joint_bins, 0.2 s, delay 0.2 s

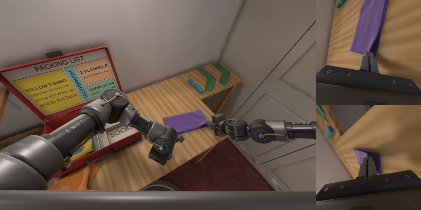R joints 69 58 -122 113 5 -36 1, 508 -298 35, 63 27 -73, -70 -21 -68, 3. L joints 67 -10 -120 101 -76 -76 -56, 431 -62 35, 71 -26 -65, -70 -21 -68, 2. Torso joints 748. Base. Head 0 52. Camera 126 0 687, 62 0 -79, 0 -100 0

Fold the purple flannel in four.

128 128 128 128 128 128 128 0 126 128 129 127 125 125 129 9 128 128 128 128 128 128
